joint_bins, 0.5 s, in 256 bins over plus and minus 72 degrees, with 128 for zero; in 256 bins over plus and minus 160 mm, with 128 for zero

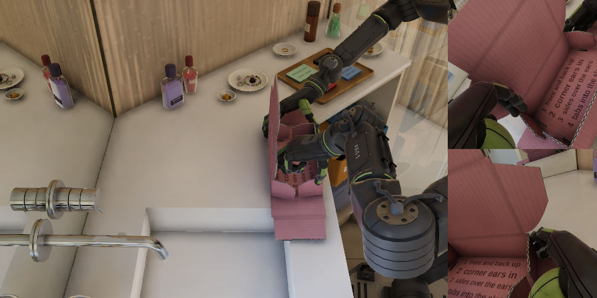R joints 50 62 -85 102 137 -8 -10, 450 -138 884, -10 82 -57, 99 11 -2, 96, tips 13 -18 119, 22 118 116, 5 116 121, -12 111 119, -28 108 100. L joints 83 40 -100 126 40 -69 76, 417 68 949, 0 0 -100, -93 37 0, 62, tips 15 -9 125, 23 -85 126, 6 -86 125, -10 -40 65, -21 -39 58. Torso joints 469. Base. Camera 456 831 1715, 13 -72 -68, -98 -18 0

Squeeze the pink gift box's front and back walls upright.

128 128 128 128 128 128 128 255 128 130 129 128 128 128 128 126 129 128 127 129 127 126 130 116 141 126 135 111 113 153 125 128 117 127 128 134 128 128 133 127 128 128 126 128 128 126 128 128 128 128
